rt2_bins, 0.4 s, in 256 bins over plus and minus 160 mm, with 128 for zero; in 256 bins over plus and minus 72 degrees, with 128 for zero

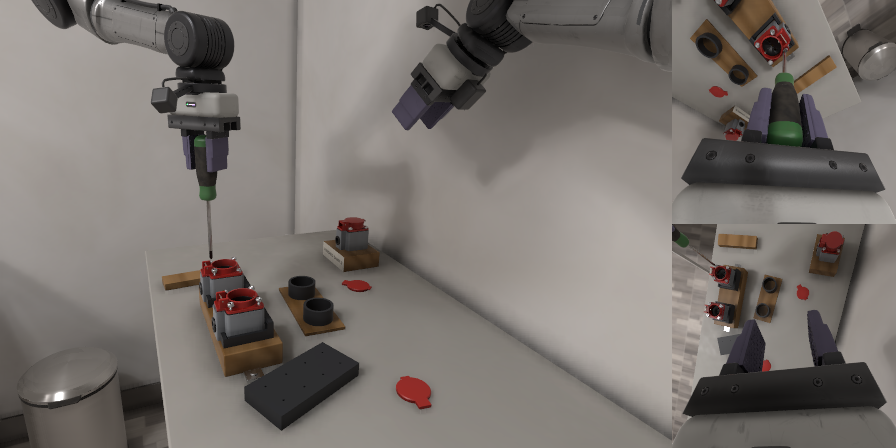R 294 -176 346, 29 60 -74, 91 -42 1, 50. L 199 129 261, 0 -1 -100, 6 100 -1, 29. Base. Camera -353 -271 372, 91 30 -30, 33 -94 4

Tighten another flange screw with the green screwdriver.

0 128 128 128 128 128 128 120 128 129 128 129 128 219 255 128 128 128
